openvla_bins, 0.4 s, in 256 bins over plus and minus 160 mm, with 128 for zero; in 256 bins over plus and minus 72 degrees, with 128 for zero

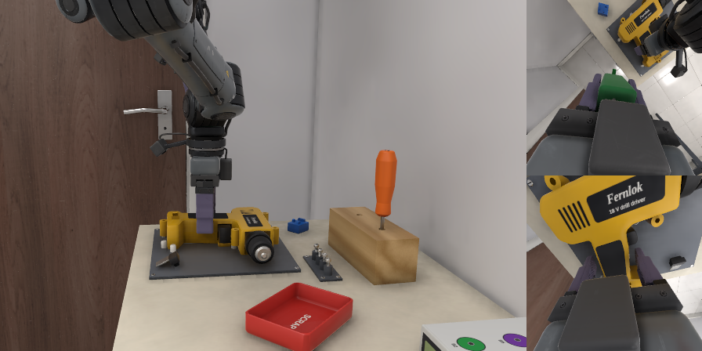R -105 82 913, -2 98 19, 5 19 -98, 72. L -119 -148 1037, 22 97 -3, -63 12 -76, 46. Base. Camera 297, 2 -98 -19

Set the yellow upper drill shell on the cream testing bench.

128 128 128 128 128 128 28 128 128 128 128 128 128 100 128 128 128
